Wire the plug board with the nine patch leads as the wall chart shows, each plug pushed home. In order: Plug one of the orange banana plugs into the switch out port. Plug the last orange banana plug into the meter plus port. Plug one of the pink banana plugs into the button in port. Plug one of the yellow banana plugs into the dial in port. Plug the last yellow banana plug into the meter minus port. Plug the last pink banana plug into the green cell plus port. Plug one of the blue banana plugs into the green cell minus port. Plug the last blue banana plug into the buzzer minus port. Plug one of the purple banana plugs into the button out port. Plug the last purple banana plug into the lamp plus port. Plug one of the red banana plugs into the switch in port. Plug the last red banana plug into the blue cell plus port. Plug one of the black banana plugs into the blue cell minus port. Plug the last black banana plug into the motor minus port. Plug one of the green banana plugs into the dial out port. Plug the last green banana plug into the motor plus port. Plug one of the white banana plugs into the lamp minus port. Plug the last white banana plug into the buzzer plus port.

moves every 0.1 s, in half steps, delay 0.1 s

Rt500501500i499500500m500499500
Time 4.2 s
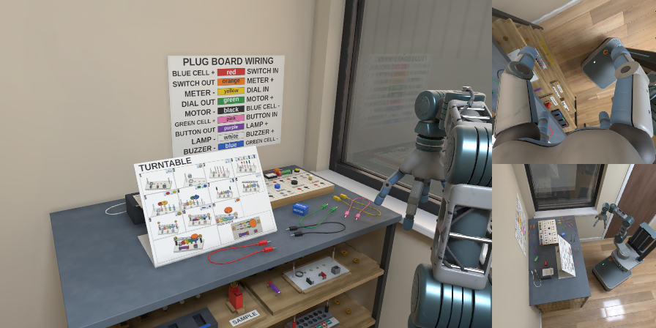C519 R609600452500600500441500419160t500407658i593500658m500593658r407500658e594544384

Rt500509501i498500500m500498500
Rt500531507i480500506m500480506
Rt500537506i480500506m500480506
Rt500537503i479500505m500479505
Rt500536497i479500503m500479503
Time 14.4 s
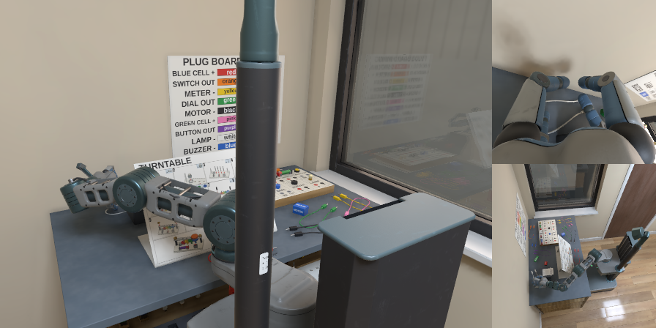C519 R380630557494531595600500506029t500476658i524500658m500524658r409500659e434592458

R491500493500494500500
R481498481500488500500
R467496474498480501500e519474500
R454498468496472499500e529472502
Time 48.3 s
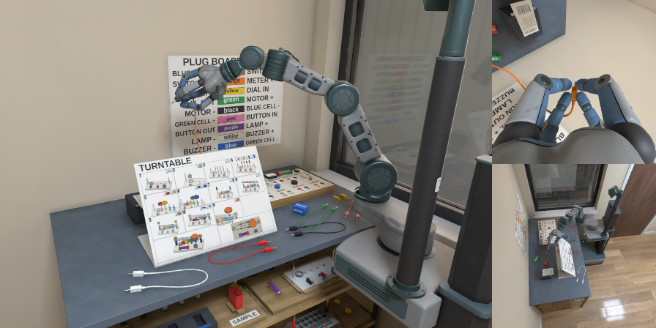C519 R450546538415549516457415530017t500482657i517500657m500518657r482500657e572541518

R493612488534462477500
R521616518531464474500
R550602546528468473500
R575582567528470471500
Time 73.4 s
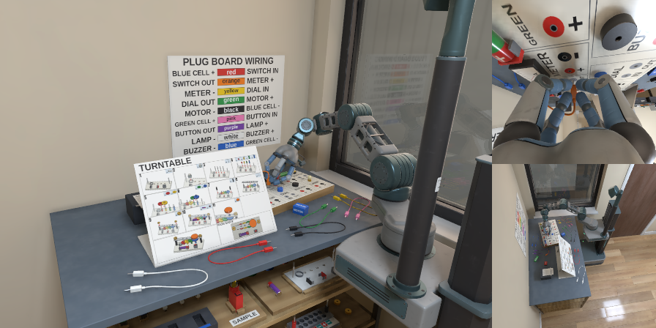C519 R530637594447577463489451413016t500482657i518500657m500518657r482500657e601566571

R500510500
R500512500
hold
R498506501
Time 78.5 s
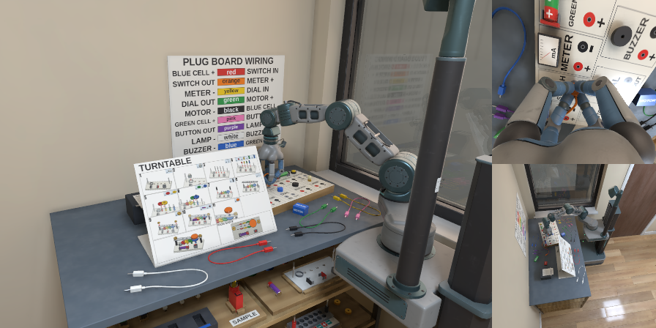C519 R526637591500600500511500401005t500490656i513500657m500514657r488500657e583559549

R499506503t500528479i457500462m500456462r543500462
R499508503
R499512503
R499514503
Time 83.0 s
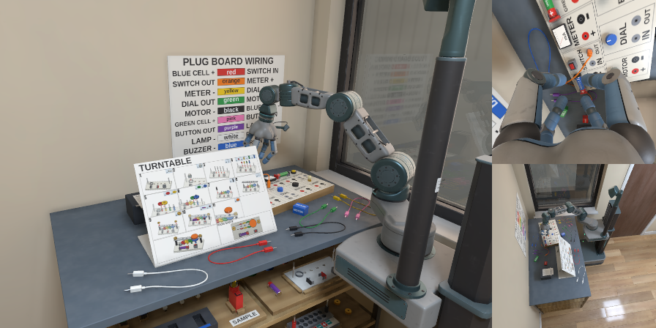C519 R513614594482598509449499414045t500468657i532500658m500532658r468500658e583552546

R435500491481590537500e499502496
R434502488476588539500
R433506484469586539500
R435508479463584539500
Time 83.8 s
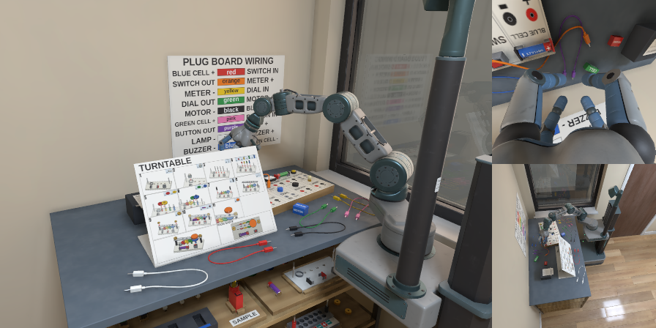C519 R484616588448585511421447530046t500468657i532500658m500532658r468500658e580552545

R448520468437572531500
R453524464432570529500
R456526461428568526500e489516504
R462528459425566521500
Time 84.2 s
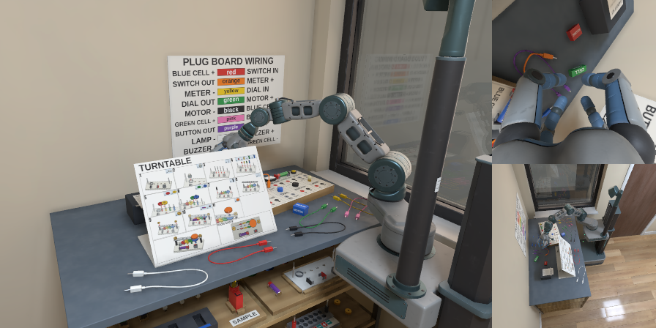C519 R473619580435576505463463585046t500468657i532500658m500532658r468500658e577554545

R467534461421564518500
R476542468420564514500
R484550474421562511500
R493550481424556508500
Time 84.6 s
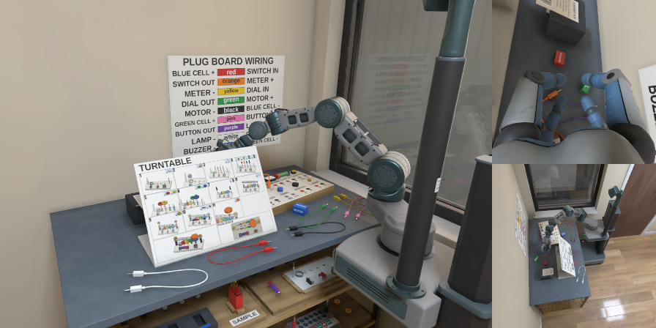C519 R466626573428569497504509600046t500468657i532500658m500532658r468500658e574557546

R497550486432548505500
R499546492454532502500
R500542494477516502500
R502524499492506501500
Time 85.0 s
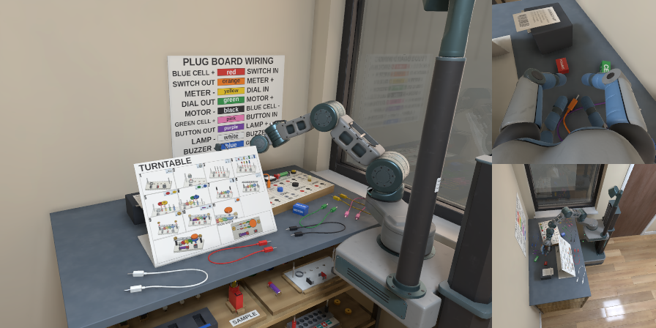C519 R465637570423563492536553577046t500468657i532500658m500532658r468500658e571561548

R502510499
hold
hold
R496518501500504500500i498500500m500498500r501500500
R494534502500508500500t500505498i492500497m500492497r508500497
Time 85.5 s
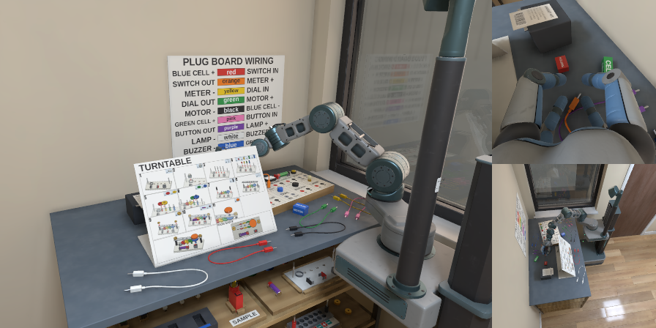C519 R465639569423563492537555575046t500468657i532500658m500532658r468500658e570562549

R496540499t500501500i498500500m500498500r501500500
R498530501t500506498i491500497m500491497r509500497
R501516502t500498501i502500501m500501501r498500501
R502506499t500499501m500502501
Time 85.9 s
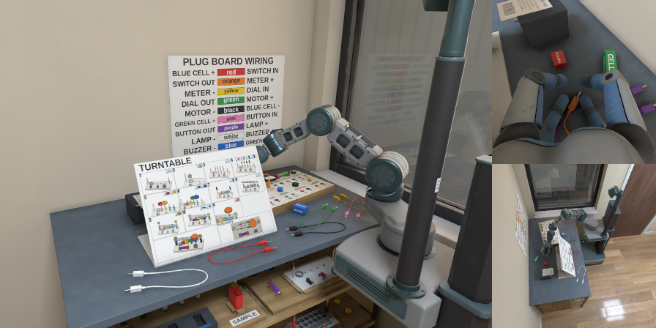C519 R464646570423563494539555574038t500471657i527500657m500528657r472500656e568565549

R505500496
R509498497
R513500495
R514500493m500502500
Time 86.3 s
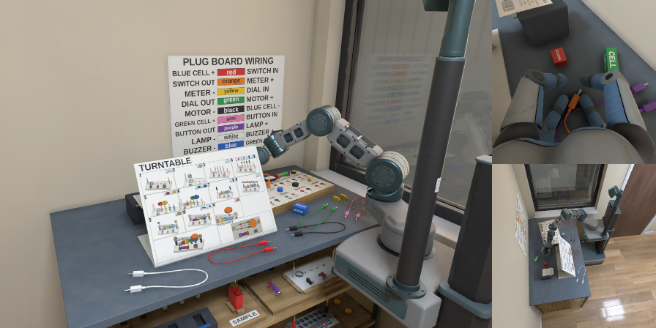C519 R465647569423563494539555574040t500470658i529500657m500529657r471500657e568565549

hold
R502500499e508506499
R496500501e506510500
Re500502500
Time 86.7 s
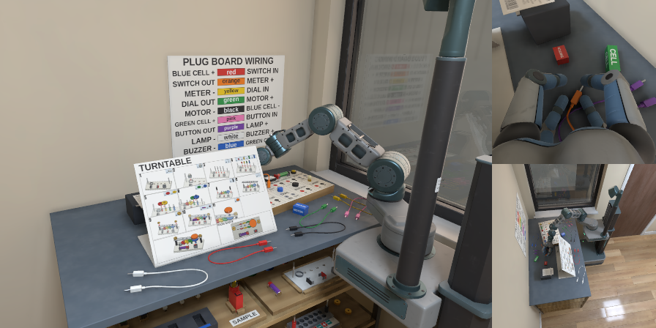C519 R467647568422563494539555574041t500470658i529500657m500530657r471500657e570564549

hold
hold
Rm500501501
hold
R500502500
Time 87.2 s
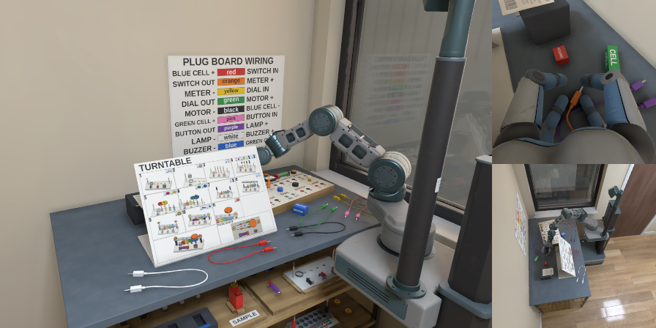C519 R467647569423563494539555574041t500470658i529500657m500530657r471500657e570565549

R500504500
Rm500502501
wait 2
R502504499t500505500i495500500m500496500r504500500
R502506499
R502508499t500505500i496500500r504500500
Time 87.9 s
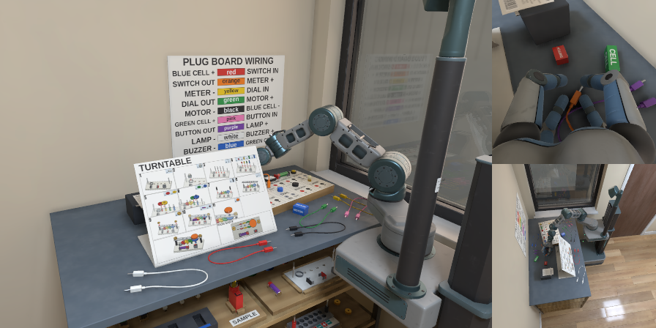C519 R467647569422563494539555574036t500472658i527500657m500527657r473500657e570565549

R502506499t500507497i490500496m500489496r510500496
Rt500514493i479500490m500479490r520500491
R502502499t500499500i501500500m500502501r499500501
Ri507500503m500507503r494500503
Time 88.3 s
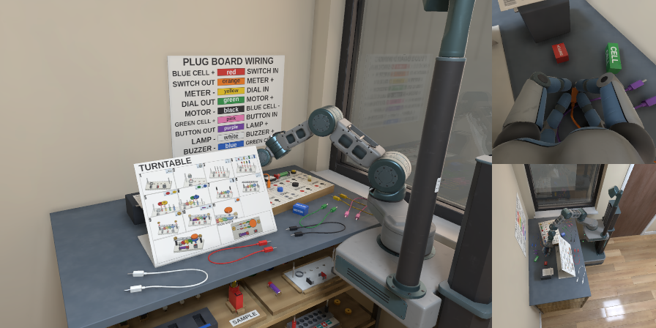C519 R467648568423563494539555574016t500483653i513500652m500518655r481500654e570565549

Rt500492504m500508504r493500504
Rm500506503r495500503
Rm500506502r495500502
Rt500507501i494500501m500492501r508500501
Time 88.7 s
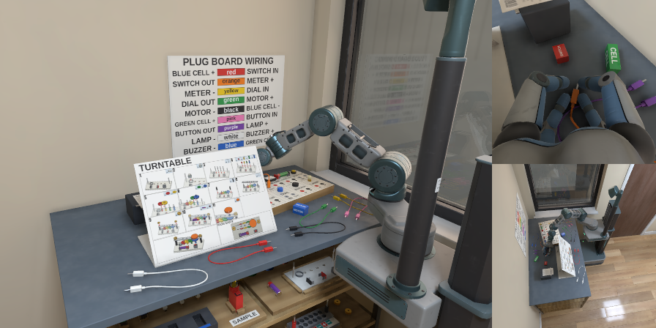C519 R468648568422563494539555574029t500475657i524500657m500524658r476500658e570565549

Rt500507500m500482491r518500491
Rm500483491r517500491
Rm499488493r512501493
Rm499489494r510501494
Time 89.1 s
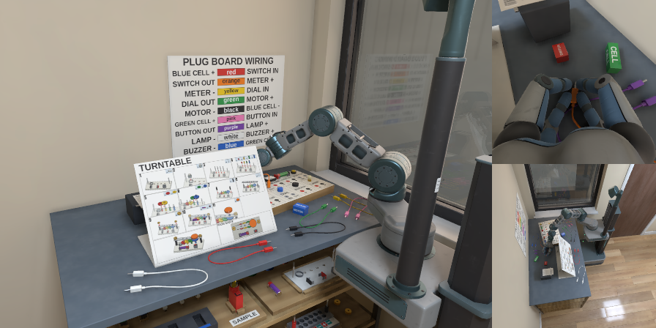C519 R468648568423563494539555574017t500482657i518500658m500518656r482500656e570565549

Rm499489495r510501495
Rm499489495r510501495
Rm499489495r510501495
hold
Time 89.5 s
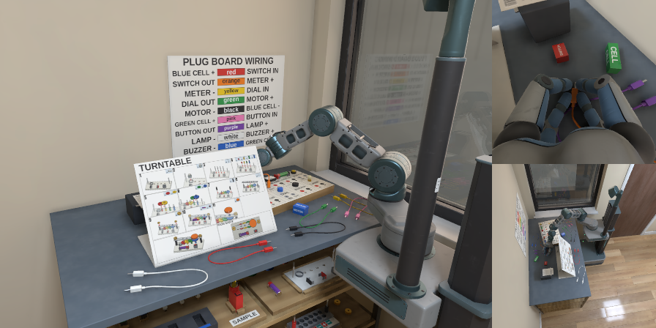C519 R468648568423563494539555574017t500482657i518500658m500519656r482500656e570565549

hold
Rm500491500r508500500
Rm500484492r515500493
Rr516500492
hold
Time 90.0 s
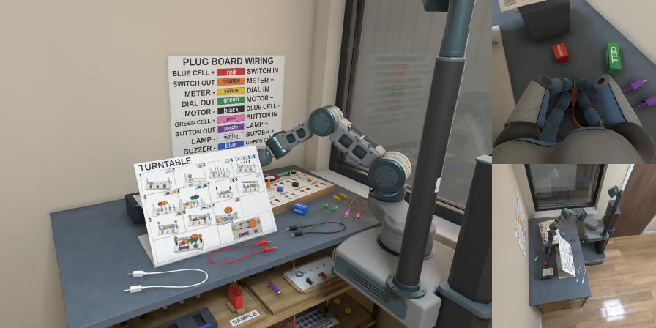C519 R468648568423563494539555574017t500482657i518500658m500518658r482500657e570565549

Rr515500492
hold
hold
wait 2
R500476500
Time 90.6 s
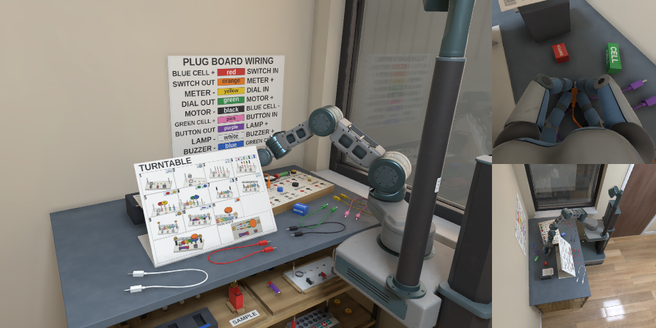C519 R468648568423563494539555574017t500482657i518500658m500518657r483500656e570565549

R500446500
R500414500
R503392501502500499500
R507378502510498498500
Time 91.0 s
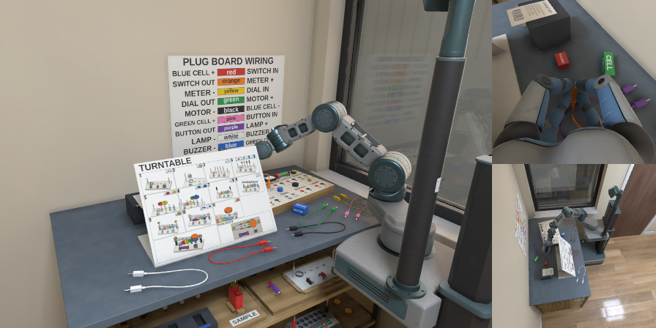C519 R468638569422563494539555574017t500482657i518500658m500518657r483500656e572560547

R515374501520492497500
R535376502539484497500
R553382506556480495500
R564386507564478494500
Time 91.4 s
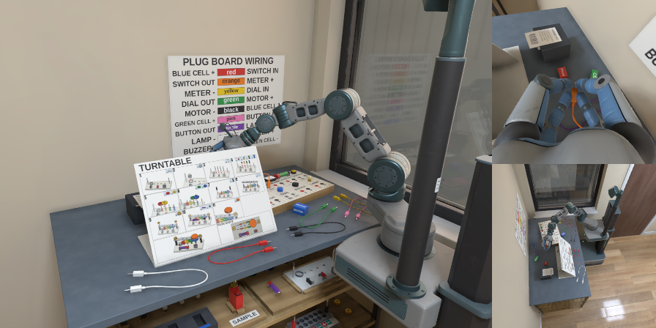C519 R471612569424565500536542583017t500482657i518500658m500518657r483500656e582548540

R568390507565478491500
R582406511561482487500
R598424513556484480500
R614452516552484473500
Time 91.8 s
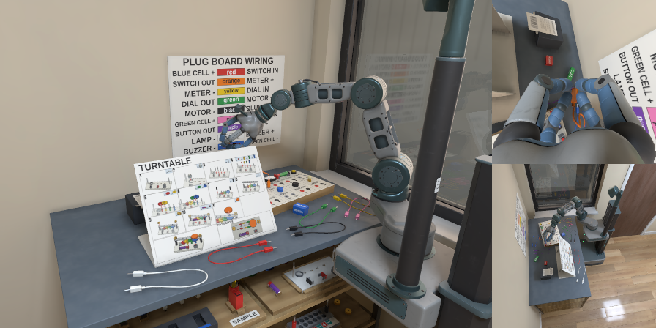C519 R486590571426565518523498597017t500482657i518500658m500518657r483500656e599537529

R621478518545486467500
R626494520540488464500
R625500523538488463500
R621502535537490461500e561496480
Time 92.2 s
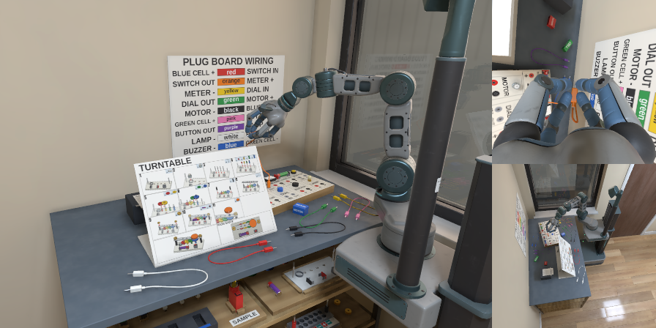C519 R512583575437570534508462592017t500482657i518500658m500518657r483500656e617533520

R608508552536492459500
R571532568535488456500
R529566575533484450500
R503602554530476440500
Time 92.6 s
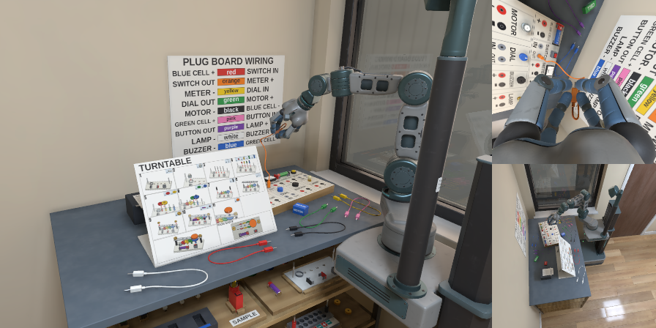C519 R534585586454574549487440579017t500482657i518500658m500518657r483500656e625533518

R496622525524468432500
R496632506522462426500
R494634502522460426500
R498626501518464438500
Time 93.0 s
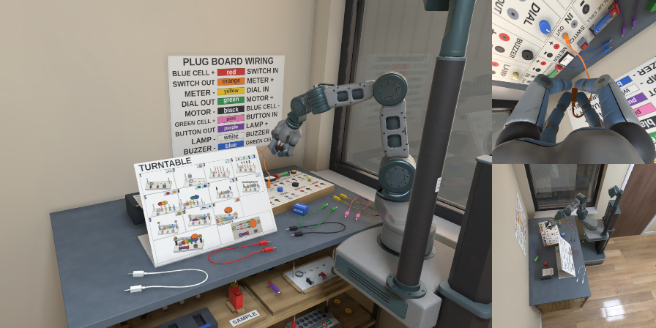C519 R535608593478580556443443560017t500482657i518500658m500518657r483500656e607535523

R500612500513474455500
R500588500506486476500
R500560500
R502530499e491512505
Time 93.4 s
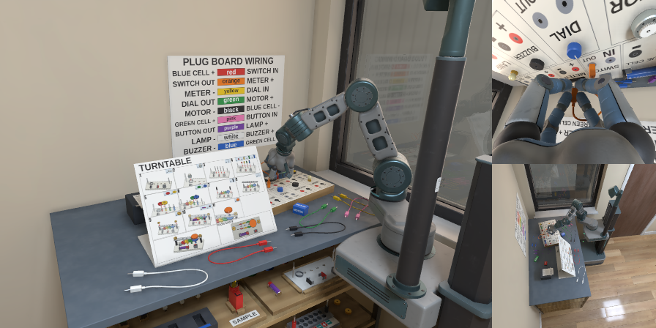C519 R535631593494579561417462541017t500482657i518500658m500518657r483500656e589540526

R502510499e501506502
Re503506501
hold
hold
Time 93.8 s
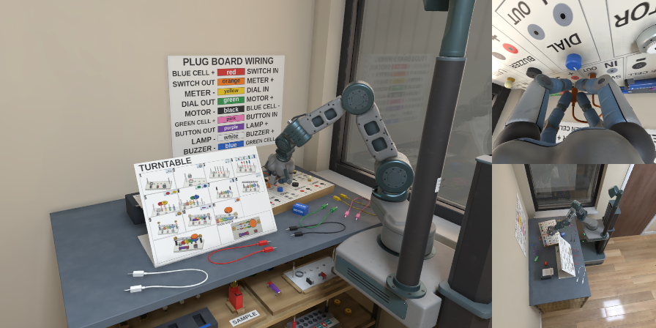C519 R535635593494579561417462541017t500482657i518500658m500518657r483500656e587542527

hold
hold
hold
R500504500
R500508500499500498500
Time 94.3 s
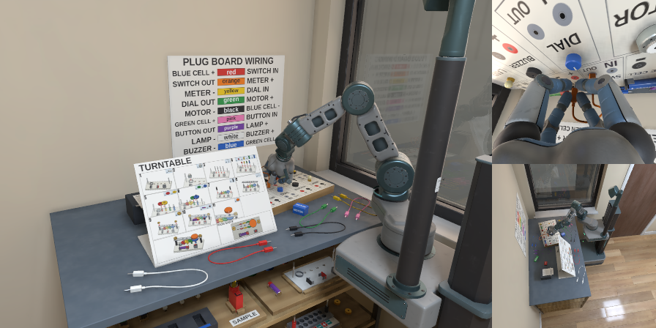C519 R535635593494579561417462541017t500482657i518500658m500518657r483500656e588542527

R500510500
R500508500
R500508500
R500510500
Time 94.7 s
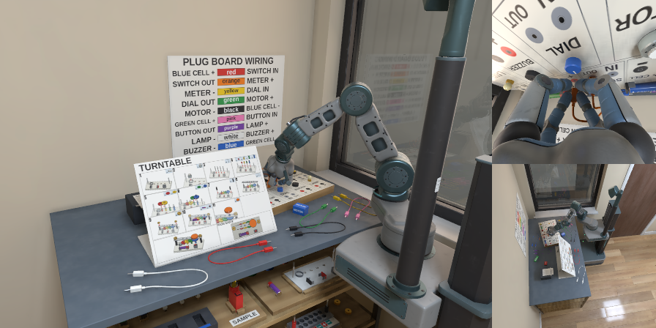C519 R535637593494579561417463541017t500482657i518500658m500518657r483500656e586543528

R500512500
R499512498
R499514498
R500514500
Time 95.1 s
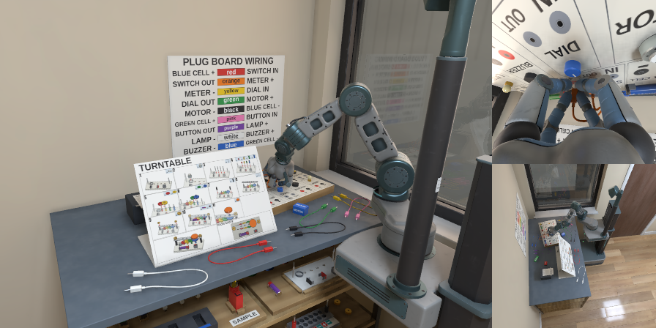C519 R535638593494579561417462541017t500482657i518500658m500518657r483500656e586543528

R500508500
Ri502500500
Ri504500501
Ri505500501
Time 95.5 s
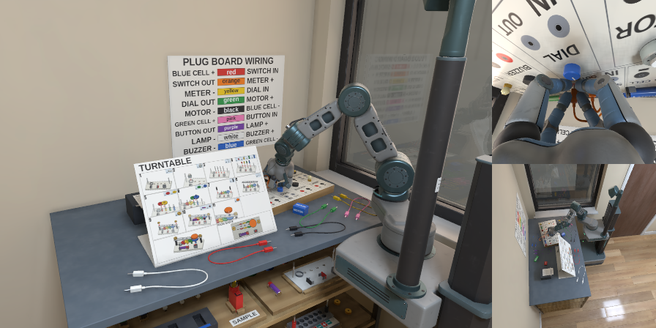C519 R535640593494579561417462541017t500482657i516500657m500518657r483500656e585544528

Ri507500502
Ri508500503
Ri509500504
hold
hold
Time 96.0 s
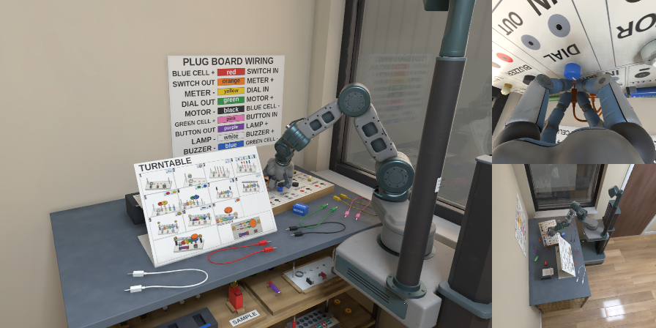C519 R535640593494579561417462541017t500482657i517500657m500518657r483500656e585544528

Rt500493500i508500501m500507501r492500501
Ri510500500m500509501r491500501
R500504500497498497500i511500501m500509501r490500501
R500502500494494494500t500495501i511500502m500507501r494500501
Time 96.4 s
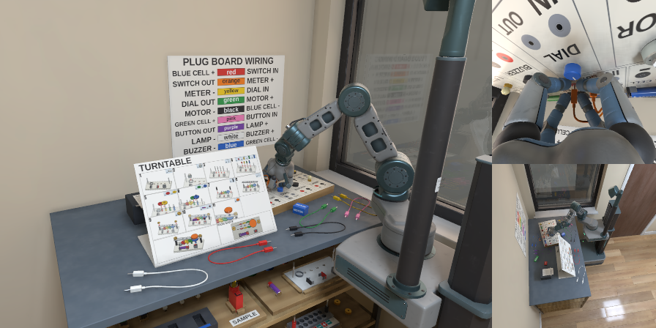C519 R535640593494579561417462541023t500480656i518500656m500522657r478500657e585544528

R499496504483484487500t500495502i511500503r499500500
R498492507472474482500t500495502i511500504r502500500
R497488514460462478500t500501499i502500501m500496498r505500498
R495486517453454475500t500508497i491500497m500487495r511500496
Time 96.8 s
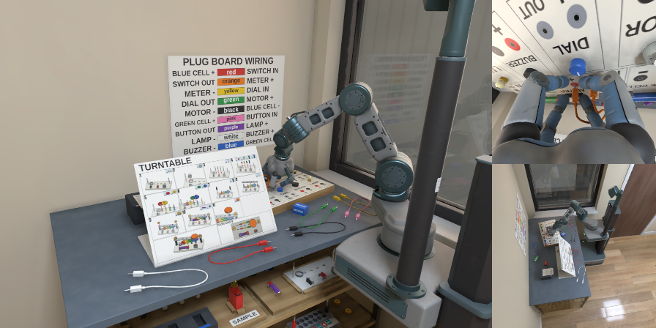C519 R535639594495588548409477533035t500474658i526500657m500528658r474500657e587543531

R496486518449448478500t500513494i481500492m500481492r516500492
R496490518449446482500t500512495i481500491m500482492r516500492
R498494518455454488500t500494503i507500503m500506503r494500503
R498498513464464494500m500508504r493500504
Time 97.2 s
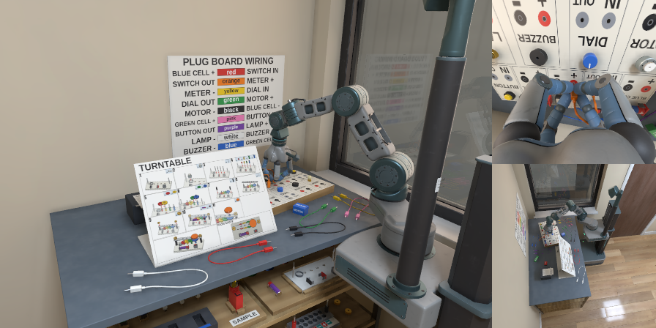C519 R534636597499599513400498502012t500487652i510500650m500518654r481500654e586547542

R501500508480480497500m500509504r492500504
Ri506500503r496500502
Rt500499500m500501500r499500500
R500500500501500502500r501500500
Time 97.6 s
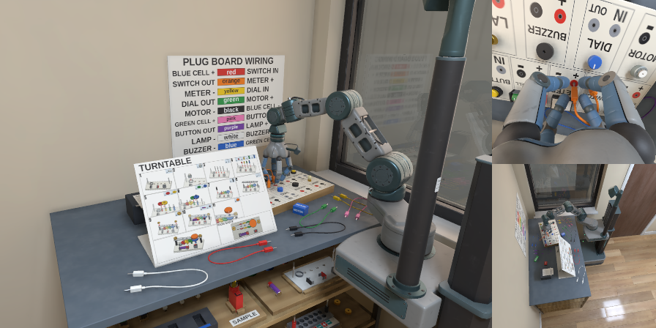C519 R534636598500600500401500489031t500476658i524500657m500526658r474500658e583551550

R500500500m500498499r501500499
hold
hold
hold
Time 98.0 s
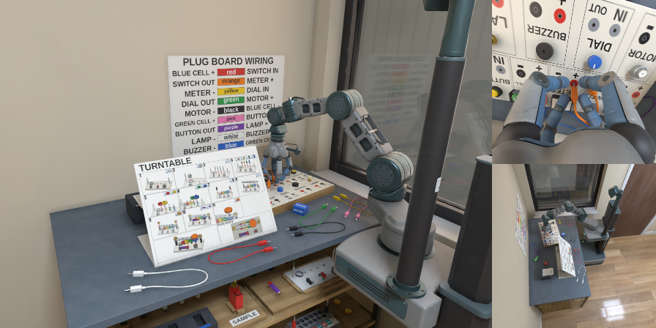C519 R534636598500600500401500489030t500476657i525500658m500525657r475500657e584551549

Rt500505500i495500500m500495500r505500500
hold
Rt500505500i495500500
Rt500505500i495500500m500495500r505500500
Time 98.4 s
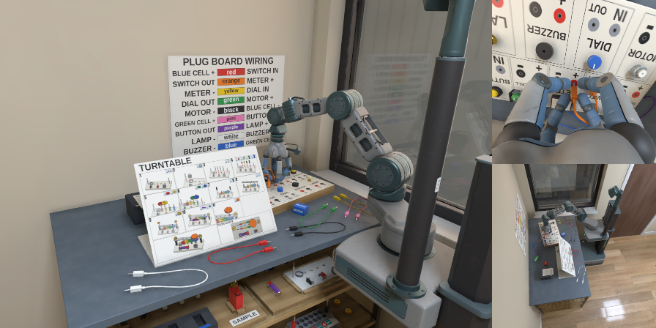C519 R534636598500600500401500489022t500480658i521500658m500521657r479500657e584551549

Rt500505500i495500500m500499500r501500500
Rt500505500i495500500m500501500
Rt500505500i494500500r499500500
Rt500505500i494500500
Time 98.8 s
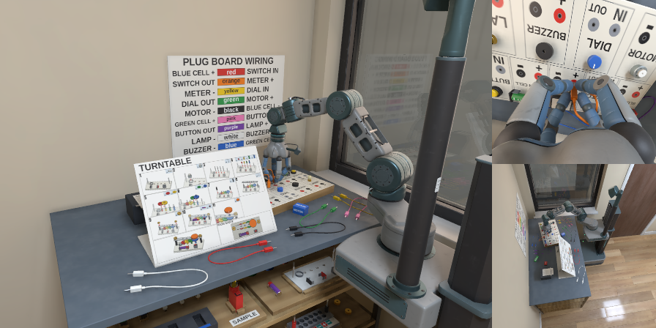C519 R534636598500600500401500489016t500485658i516500658m500521658r479500658e584551549

Rt500505500i494500500
Rt500505500i494500500
Rt500506499i493500499
Rt500507499i492500499m500499500
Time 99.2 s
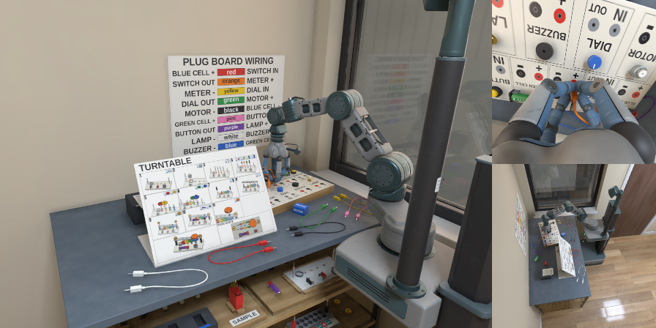C519 R534636598500600500401500489013t500490659i511500659m500521658r479500658e584551549

Rt500508499i491500498
Rt500506498i493500497m500498499r503500499
Rt500515491i478500487m500483492r518500491
Rt500521487i469500480m500474486r527500486
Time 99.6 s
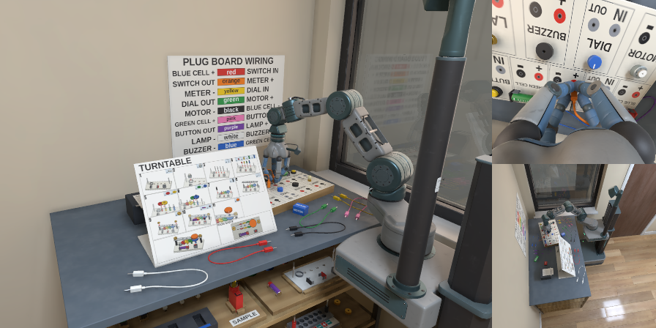C519 R534636598500600500401500489011t500491660i511500661m500521658r479500658e584551549

Rt500524485i465500476m500471483r529500483
Rt500526483i462500472m500468480r532500480
Rt500527481i460500469m500467478r534500478
hold
hold
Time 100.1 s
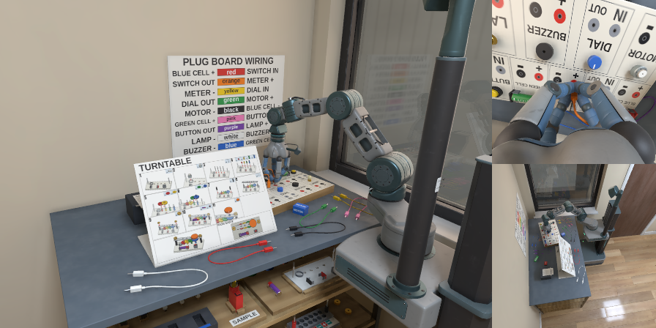C519 R534636598500600500401500489006t500492659i509500660m500517656r483500657e584551549

hold
hold
R500502500
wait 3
R501500497
R503500497
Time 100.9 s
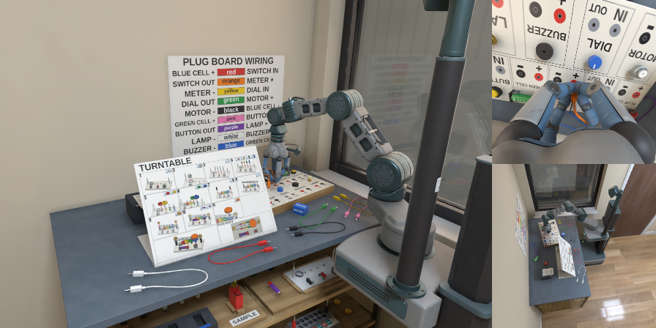C519 R534637598500600500401500489006t500492659i509500660m500517656r483500657e584551549

R505500496
R507500495
R507502495t500528480i459500467m500465476r535500475
R507504495t500531478i455500462m500461472r539500471
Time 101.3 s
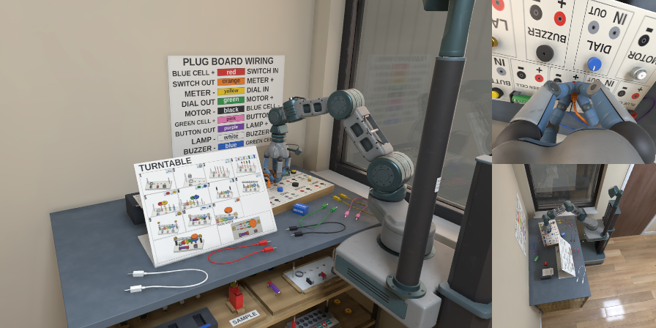C519 R535636597499600500401499489006t500493659i509500660m500517656r483500657e585550549

R505506496t500533474i452500456m500458467r542500466
Rt500534473i451500454m500457465r543500464
R506508498
R506510498
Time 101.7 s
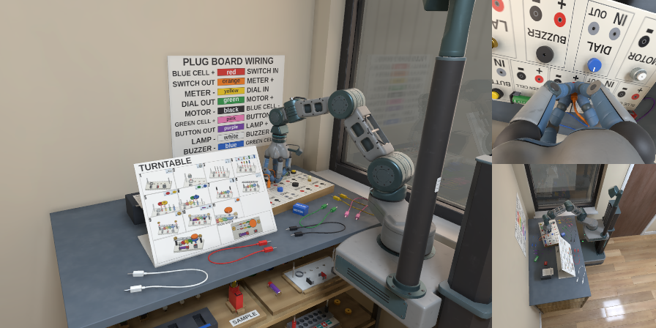C519 R535637597499600501401499489005t500493658i509500660m500517656r484500657e585550549

hold
R504508499
hold
hold
